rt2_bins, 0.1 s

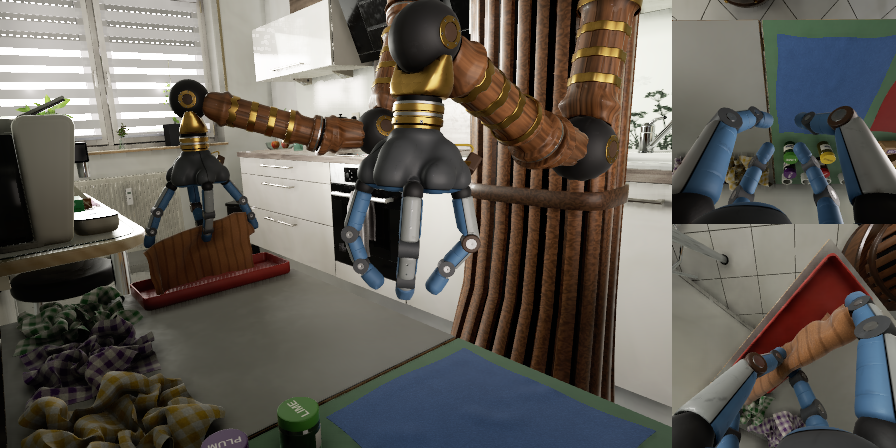R 659 -340 878, 0 -3 -100, 7 100 -3, 0, tips 0 -9 182, 116 0 177, 0 11 181, -116 0 177. L 625 246 908, 14 0 -99, -70 71 -10, 50, tips 0 35 179, 34 0 179, 0 -35 179, -35 0 179. Base. Camera 1007 630 1100, -58 -79 -22, -80 60 -5

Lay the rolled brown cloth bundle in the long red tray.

0 128 127 132 125 127 128 255 128 128 128 128 128 128 128 128 128 128 128 128 128 128 128 128 128 128 190 128 128 128 128 128 128 128 128 128 128 128 128 128 128 128
